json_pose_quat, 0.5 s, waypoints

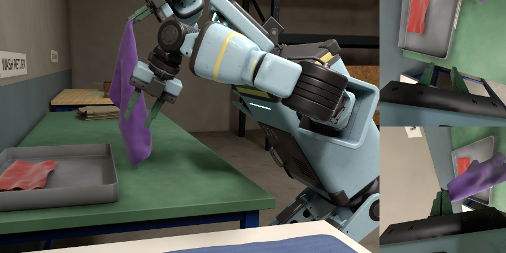R 585 -98 473, 83 1 -56, -56 0 -83, 2. L 604 260 211, 41 -27 -87, -90 0 -43, 41. Base. Camera 682 1133 339, -22 -96 -17, -97 23 1
{"right": {"position": [0.585, -0.098, 0.473], "rotation": [0.333, -0.627, 0.623, -0.329], "gripper": 0.002}, "left": {"position": [0.604, 0.260, 0.211], "rotation": [0.061, -0.663, 0.705, -0.245], "gripper": 0.041}, "base": [0.000, 0.000, 0.000]}

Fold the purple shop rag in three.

{"right": {"rotation": [0.334, -0.626, 0.623, -0.329]}, "left": {"rotation": [0.061, -0.662, 0.706, -0.245]}, "base": [0.001, 0.000, 0.000]}
